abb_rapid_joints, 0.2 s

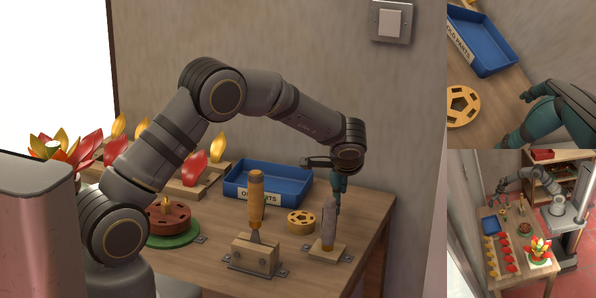R joints 31 39 -3 85 49 40 -83, 547 -216 862, 0 1 -100, 96 26 0, 78, tips 13 -7 104, 18 82 106, 3 86 105. Torso joints 494. Base. Camera -697 -588 1592, 80 41 -43, 45 -89 -1
MoveAbsJ [31.1,38.9,-3.3,85.5,48.9,40.1,-82.6], vmax, fine, tool0;
g_MoveTo 78.3;
Set_thumb [12.7,-6.9,104.4];
Set_index [17.6,82.3,106.3];
Set_middle [3.4,85.7,105.2];
Set_torso [493.9];
Set_base [0.0,0.0,0.0];

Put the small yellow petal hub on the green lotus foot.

MoveAbsJ [33.3,38.8,-0.9,85.9,47.7,45.2,-90.3], vmax, fine, tool0;
Set_thumb [12.7,-6.5,104.2];
Set_index [17.8,85.5,105.1];
Set_middle [3.4,85.3,105.3];
Set_base [-0.1,0.0,0.0];
